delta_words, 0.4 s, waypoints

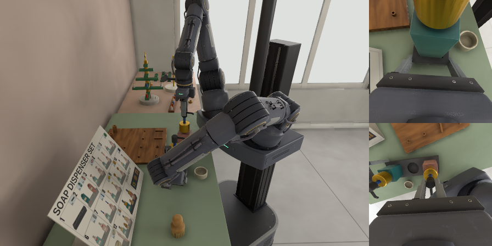R -1 454 879, 1 100 0, 23 0 97, 23. L -45 648 665, 13 76 63, 98 0 -21, 88. Base. Camera 672, 0 50 86, 100 0 0

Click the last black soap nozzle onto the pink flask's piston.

R down 8 close 10 L right 0 tipaway 0 close 7 B500500500
